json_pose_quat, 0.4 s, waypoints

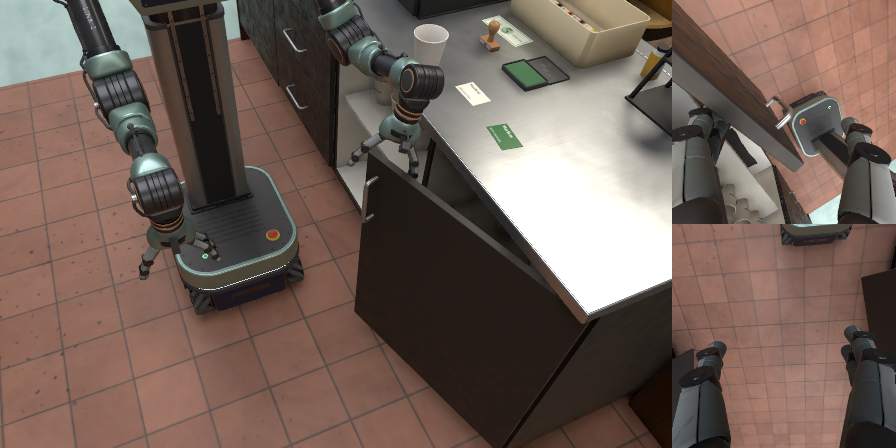R 589 -200 810, -9 -1 -100, 1 100 -1, 126, tips 0 -75 146, 12 74 147, -12 74 147. L 525 294 842, -1 -29 -96, -42 -87 27, 126, tips 0 74 145, 12 -76 145, -12 -73 147. Camera 1344 -199 1758, -59 27 -76, 40 92 2
{"right": {"position": [0.589, -0.200, 0.810], "rotation": [0.045, -0.008, -0.999, 0.005], "gripper": 0.126, "thumb": [0.000, -0.075, 0.146], "index": [0.012, 0.074, 0.147], "middle": [-0.012, 0.074, 0.147]}, "left": {"position": [0.525, 0.294, 0.842], "rotation": [0.143, 0.966, -0.215, 0.024], "gripper": 0.126, "thumb": [0.000, 0.074, 0.145], "index": [0.012, -0.076, 0.145], "middle": [-0.012, -0.073, 0.147]}}

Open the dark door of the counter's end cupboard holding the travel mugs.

{"right": {"position": [0.589, -0.204, 0.809], "rotation": [0.047, -0.008, -0.999, 0.007]}, "left": {"position": [0.586, 0.219, 0.846], "rotation": [0.179, 0.932, -0.314, 0.040], "index": [0.012, -0.072, 0.148]}}
